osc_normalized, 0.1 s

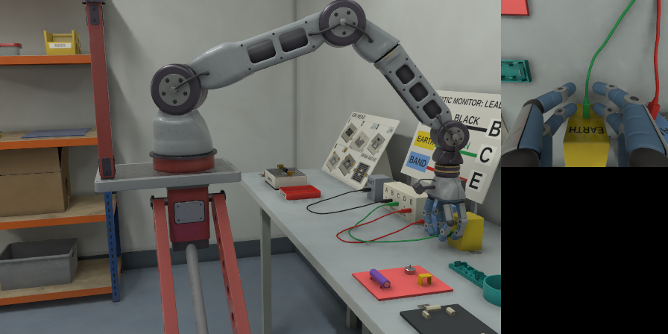R -41 -627 46, -1 0 -100, 100 2 -1, 24, tips 19 -20 147, 18 20 147, -18 20 147, -18 -20 147. Base. Camera -1064 131 467, 95 -24 -20, -25 -97 -2

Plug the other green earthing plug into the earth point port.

[0.004, 0.022, 0.044, 0.000, 0.000, 0.000, 0.62, 0.000, 0.000, 0.000, 0.000, 0.000, 0.000, 0.000, 0.000, 0.000, 0.000, 0.000, 0.000, 0.000, 0.000, 0.000]
